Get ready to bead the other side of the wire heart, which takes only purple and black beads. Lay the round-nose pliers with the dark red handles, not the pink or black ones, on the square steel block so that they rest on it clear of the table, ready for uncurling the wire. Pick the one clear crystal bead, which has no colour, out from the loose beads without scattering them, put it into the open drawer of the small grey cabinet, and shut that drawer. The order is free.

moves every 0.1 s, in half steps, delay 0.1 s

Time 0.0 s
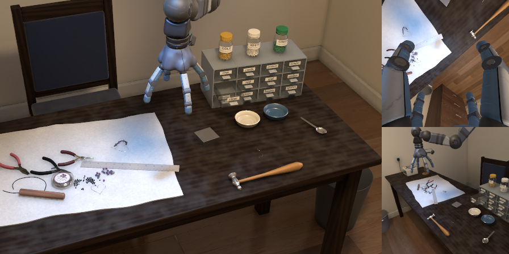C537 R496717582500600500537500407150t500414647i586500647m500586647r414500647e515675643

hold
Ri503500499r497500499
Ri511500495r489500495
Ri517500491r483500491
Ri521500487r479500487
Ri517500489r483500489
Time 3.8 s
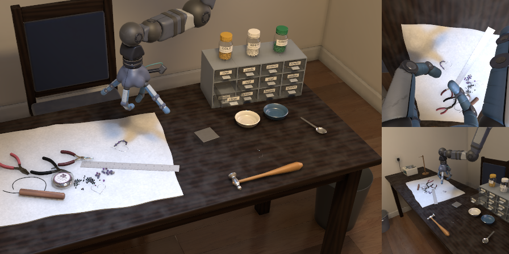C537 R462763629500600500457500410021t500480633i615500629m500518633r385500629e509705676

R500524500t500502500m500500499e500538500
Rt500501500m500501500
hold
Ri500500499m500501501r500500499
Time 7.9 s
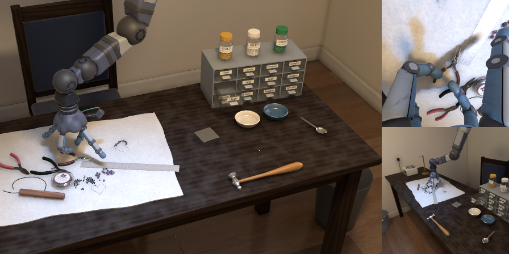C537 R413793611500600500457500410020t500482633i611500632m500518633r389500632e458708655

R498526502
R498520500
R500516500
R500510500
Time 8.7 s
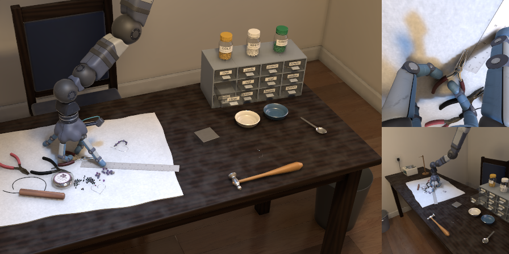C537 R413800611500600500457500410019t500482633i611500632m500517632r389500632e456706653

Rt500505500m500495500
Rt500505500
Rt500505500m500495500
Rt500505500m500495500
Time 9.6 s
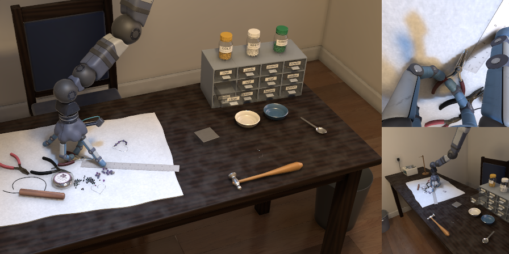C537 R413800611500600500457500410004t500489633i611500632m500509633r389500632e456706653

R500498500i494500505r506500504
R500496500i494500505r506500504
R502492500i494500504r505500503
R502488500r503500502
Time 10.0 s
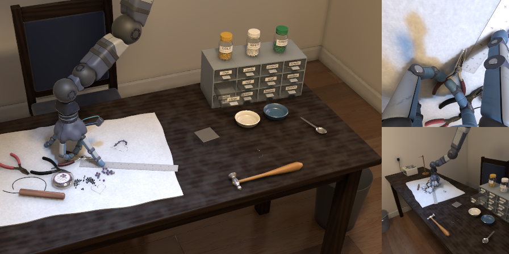C537 R413799611500600500457500410002t500491632i606500637m500509632r396500638e456707653

R502482502
R500476500i495500503r499500499
R500474500i494500504
R500472500
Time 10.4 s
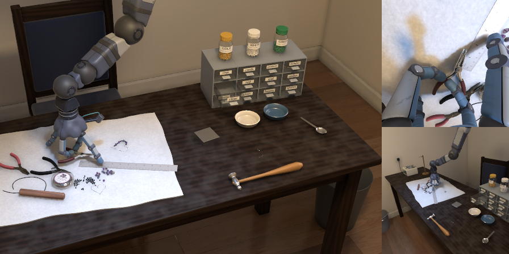C537 R413795611500600500457500410002t500491632i600500640m500509632r403500642e458708655

R502478502
R500490500
Ri501500499
hold
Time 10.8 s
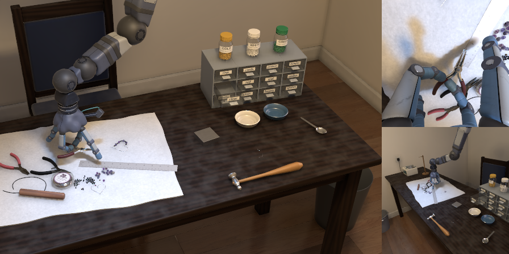C537 R413791611500600500457500410002t500491632i596500643m500509632r404500643e459708656

hold
R515482505i498500501
R535466510
R564464520
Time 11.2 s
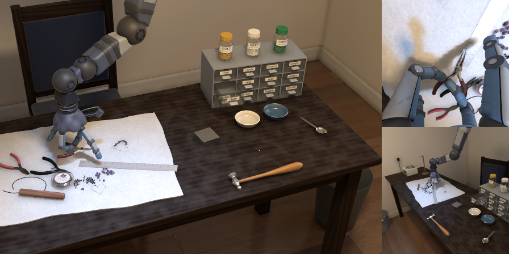C537 R415788612500600500457500410002t500491632i596500643m500509632r404500643e463710659

R583470525
R598482530
R602494531i498500501
R602500533
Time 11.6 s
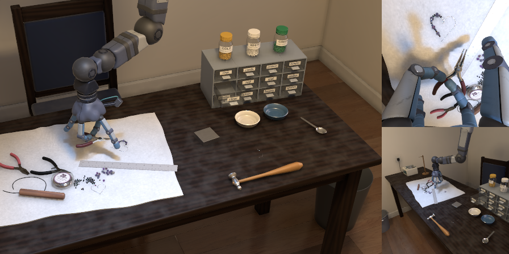C537 R433783617500600500457500410002t500491632i595500643m500509632r404500643e477715671

R602502533
R602502533
R604500531
R602500531
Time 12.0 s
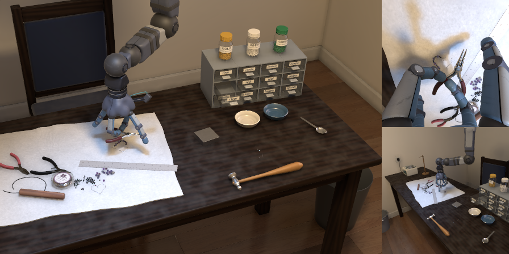C537 R455783624500600500457500410002t500491632i593500644m500509632r404500643e486715686

R602500531
R602500531
R602498531
R602498531
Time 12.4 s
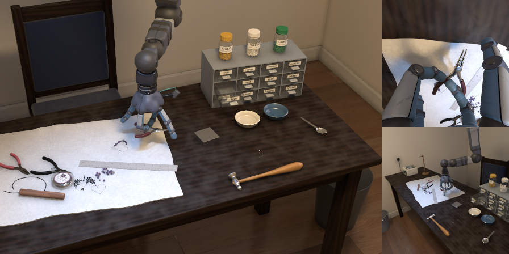C537 R478783631500600500457500410002t500491632i593500644m500509632r404500643e484713698

R602498531
R603500529
R603502527
R601504524
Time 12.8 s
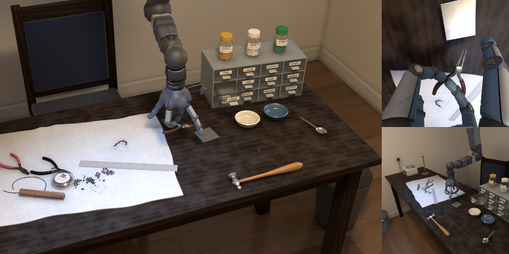C537 R502785639500600500457500410002t500491632i593500644m500509632r404500643e473712698

R595506523
R574504518
R551500510
R528498504
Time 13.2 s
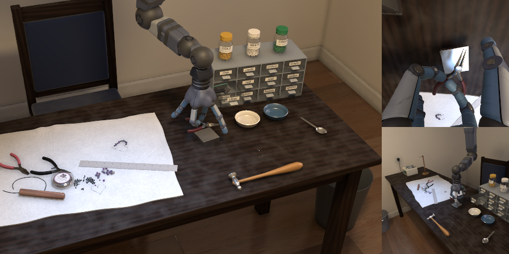C537 R516787643500600500457500410002t500491632i593500644m500509632r404500643e471714690

R514498500
hold
hold
hold
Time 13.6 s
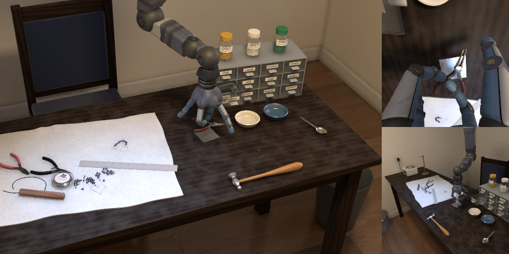C537 R519787643500600500457500410002t500491632i593500644m500509632r404500643e472714689

hold
R500514498
R501528496
R501532494
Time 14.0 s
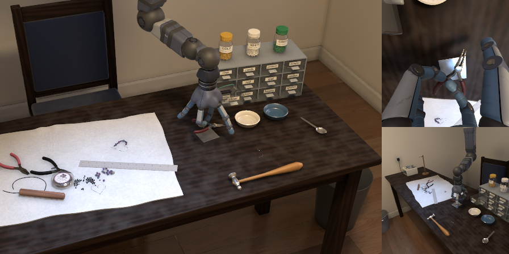C537 R519790643500600500457500410002t500491632i593500644m500509632r404500643e472714689

R501528494
R501524496
R500518500
R500510500
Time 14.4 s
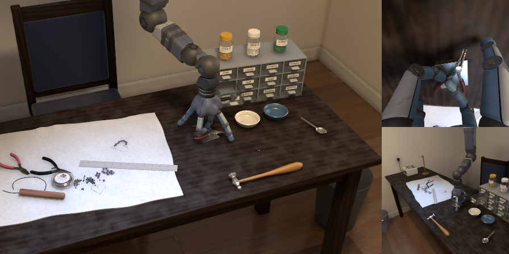C537 R519795642500600500457500410002t500491632i593500644m500509632r404500643e474714688

hold
R500500500
hold
Rt500505497m500492495r496500497
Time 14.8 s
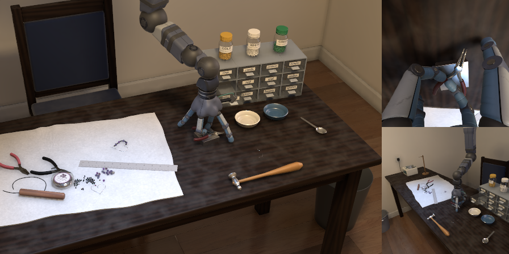C537 R519796642500600500457500410002t500491632i593500644m500509632r405500643e474714688

Rt500502499m500497498r498500499
Rt500499500m500501500r499500500
hold
Rt500499499
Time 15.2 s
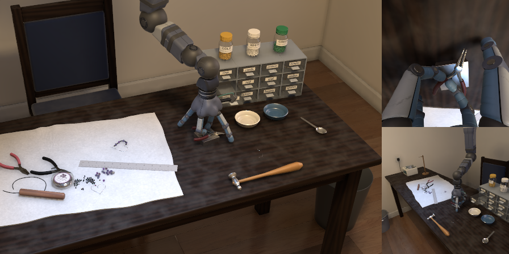C537 R519795642500600500457500410006t500489633i593500644m500511633r404500643e474714688

Rt500499499m500501499
Rt500498500i504500498m500502500r497500498
Rt500498500m500502500
Rt500499500
Ri510500494r491500494
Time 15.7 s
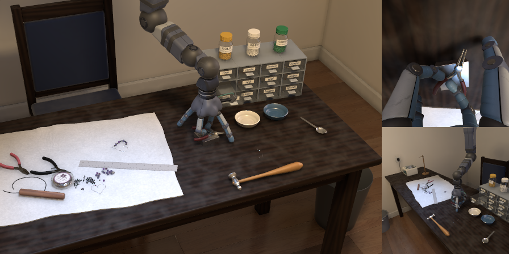C537 R519796642500600500457500410010t500487632i597500642m500513633r401500641e474714688

Ri513500491r489500492
Ri513500490r487500491
Ri508500493
R500498500i507500494r494500495
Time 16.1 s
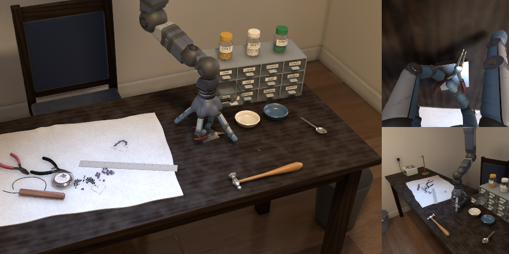C537 R519795642500600500457500410010t500487632i607500636m500513633r389500632e474714688

R500480500r497500497
R494462497
R478454488i506500495r498500498
R457456477500498500500i503500498r496500496
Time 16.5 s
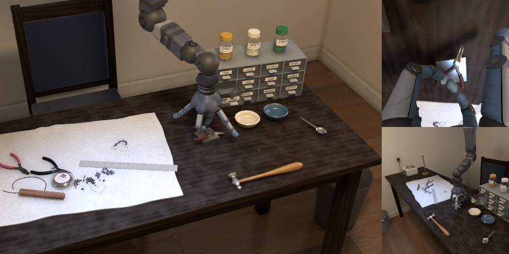C537 R517789641500600500457500410010t500487632i610500633m500513633r389500632e473714690

R436468459500490500500i504500496r496500496
R422484445500484500500
R417494438500480500500
R415496436500476500500
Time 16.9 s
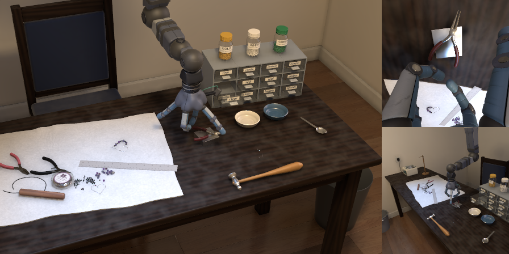C537 R502785631500600500466500406010t500487632i614500630m500513633r388500632e478714693

R415496434500476500500
R416496432500476500500
R413496433500476500500
R413496433500476500500
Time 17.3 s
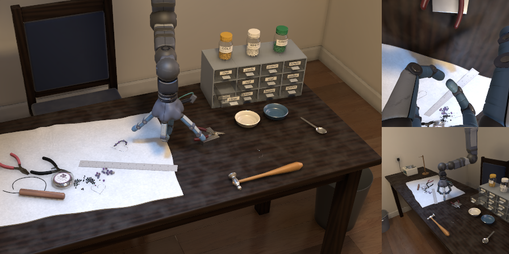C537 R484785617500600500483500401010t500487632i614500629m500513633r388500632e483715684

R413496433500476500500
R413498433500476500500
R413500433500476500500
R415504438500478500500
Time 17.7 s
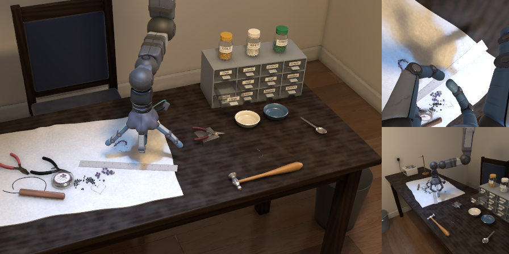C537 R463786601500600500503500400010t500487632i614500629m500513633r388500632e480714668

R418516444500486500500
R427526452
R447526465
R465520478
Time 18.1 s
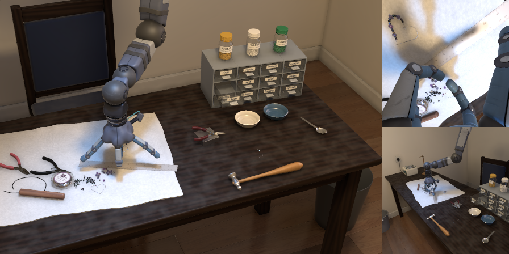C537 R450790593501600500508500400010t500487632i614500629m500513633r388500632e473711653

R483514491
R493506495
hold
hold
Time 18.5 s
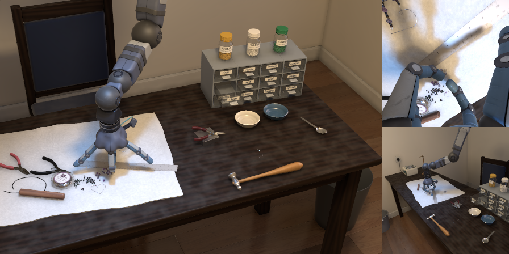C537 R447792591500600500507500400010t500487632i614500629m500513633r388500632e471709651

hold
hold
R506518499500498500500
R508536499
R508536499500498500500
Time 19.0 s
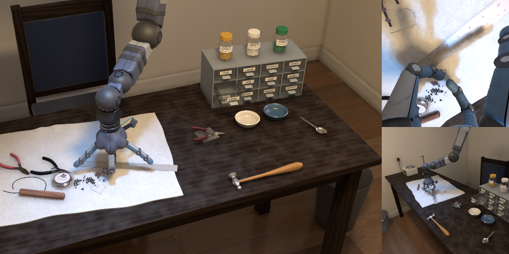C537 R448795591500600500508500400010t500487632i614500629m500513633r388500632e471709649

R502524500
R498514500
R494508499
R492504499
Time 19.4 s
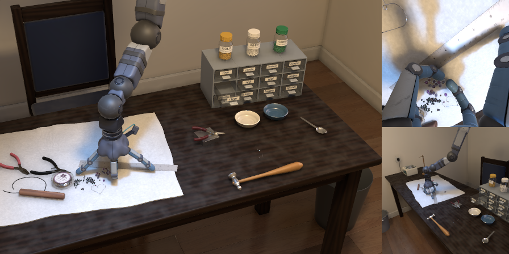C537 R448800591500600500509500400010t500487632i614500629m500513633r388500632e470708647

R492502499
R494500499
hold
hold
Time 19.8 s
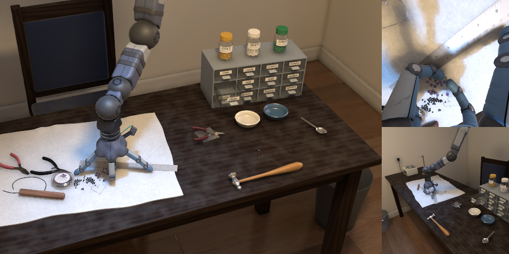C537 R447800591500600500509500400010t500487632i614500629m500513633r388500632e470708647

hold
hold
hold
Rt500502500m500497500r497500497
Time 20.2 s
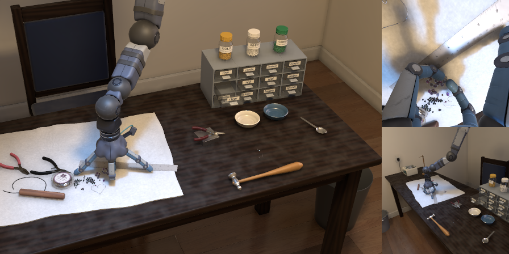C537 R447800591500600500509500400010t500487632i614500629m500513633r388500632e470708647

Rt500505500m500495500
Rm500495500
Rt500505500m500495499
Rt500501500m500498499
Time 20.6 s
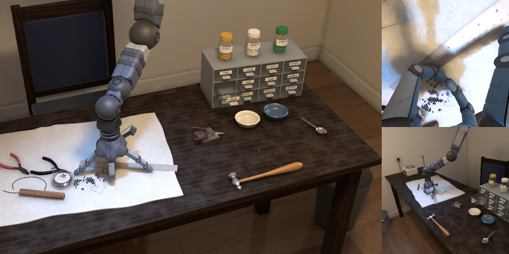C537 R447800591500600500509500400002t500491633i614500629m500509633r389500632e470708647

Rt500503497i497500503m500495496r498500499
Rt500504497i495500505m500493496r502500502
R500496500i494500505r504500504
R500492502i494500505r506500505
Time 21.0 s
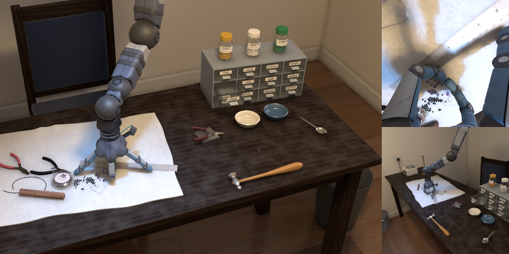C537 R447800591500600500509500400001t500491633i612500632m500508633r389500633e470708647

R500486502i494500505r506500504
R500482500i493500505
R500476498
R500474500i497500502r505500503
